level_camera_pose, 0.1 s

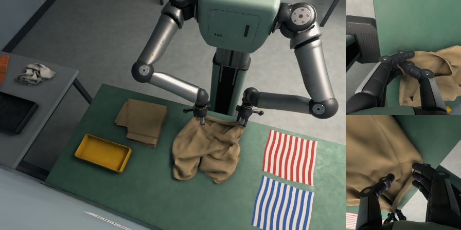R 43 1199 608, -1 100 0, -19 0 98, 39, tips 0 -29 145, 23 28 147, 0 28 147, -23 28 147. L 287 1247 588, -9 97 -24, -33 -25 -91, 0, tips 0 -1 140, 23 14 139, 0 -14 150, -23 -1 142. Base. Camera 1280, -9 88 47, 100 10 0
R511800402499600500481500598039t500500500i500500500m500500500r500500500 L572812397491597476467475409000t500500500i500500500m500500500r500500500 B500500500

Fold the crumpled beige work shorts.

R512803402499600500469499595040m500501500r500501500 Lt500485490m500526488r500502499
